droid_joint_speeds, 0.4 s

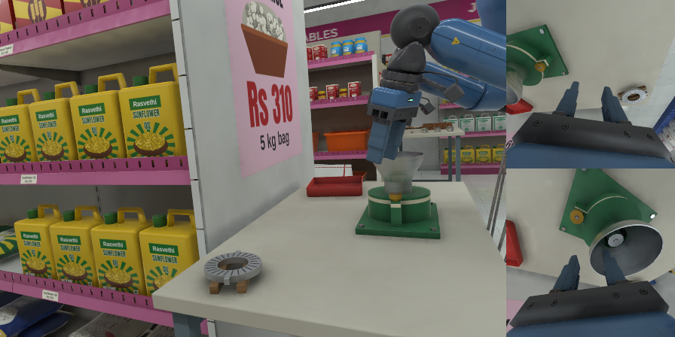R joints -32 -16 130 2 -98 -5, 335 -52 1017, 22 17 -96, -61 79 0, 44. L joints 18 -24 142 11 -104 -37, 315 248 1049, 27 -11 -96, 39 92 0, 44. Torso joints 830. Base. Camera 246 954 1140, 43 -89 -14, -90 -42 -9

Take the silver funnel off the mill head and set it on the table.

[0.01, 0.00, -0.01, 0.00, 0.01, 0.00, 1.00, 0.00, 0.00, 0.00, 0.00, 0.00, 0.00, 0.54, 0.000, 0.000, 0.000, 0.000]
